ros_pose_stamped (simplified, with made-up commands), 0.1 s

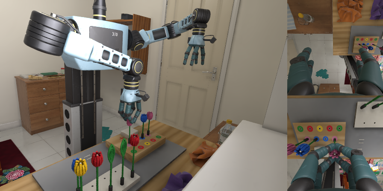R 351 -60 169, 0 1 -100, 1 -100 -1, 0, tips 19 -6 130, 19 5 131, -19 4 131, -19 -6 131. L 428 315 405, 0 0 -100, 0 -100 0, 112, tips 19 66 131, 19 -66 131, -19 -66 131, -19 66 131. Base. Camera 825 -554 465, -61 74 -27, 76 65 7
right_pose: {position: {x: 0.3509, y: -0.0602, z: 0.1686}, orientation: {x: -1.000, y: -0.003, z: -0.002, w: 0.003}}
right_gripper: {position: 0.0000}
right_thumb: {thumb_x: 0.0186, thumb_y: -0.0055, thumb_z: 0.1304}
right_index: {index_x: 0.0186, index_y: 0.0049, index_z: 0.1308}
right_middle: {middle_x: -0.0186, middle_y: 0.0044, middle_z: 0.1311}
right_ring: {ring_x: -0.0186, ring_y: -0.0060, ring_z: 0.1315}
left_pose: {position: {x: 0.4278, y: 0.3150, z: 0.4050}, orientation: {x: 1.000, y: 0.000, z: -0.001, w: 0.000}}
left_gripper: {position: 0.1117}
left_thumb: {thumb_x: 0.0186, thumb_y: 0.0661, thumb_z: 0.1310}
left_index: {index_x: 0.0186, index_y: -0.0661, index_z: 0.1310}
left_middle: {middle_x: -0.0186, middle_y: -0.0661, middle_z: 0.1310}
left_ring: {ring_x: -0.0186, ring_y: 0.0661, ring_z: 0.1310}
base: {forward: 0.0000, left: 0.0000, turn_left: 0.000}

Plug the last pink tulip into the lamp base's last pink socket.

right_pose: {position: {x: 0.3507, y: -0.0599, z: 0.1646}, orientation: {x: -1.000, y: -0.003, z: -0.002, w: 0.003}}
right_thumb: {thumb_x: 0.0186, thumb_y: 0.0077, thumb_z: 0.1233}
right_index: {index_x: 0.0186, index_y: -0.0168, index_z: 0.1183}
right_middle: {middle_x: -0.0186, middle_y: -0.0184, middle_z: 0.1174}
right_ring: {ring_x: -0.0186, ring_y: 0.0167, ring_z: 0.1182}
left_pose: {position: {x: 0.4279, y: 0.3153, z: 0.4049}, orientation: {x: 1.000, y: 0.000, z: -0.001, w: 0.000}}
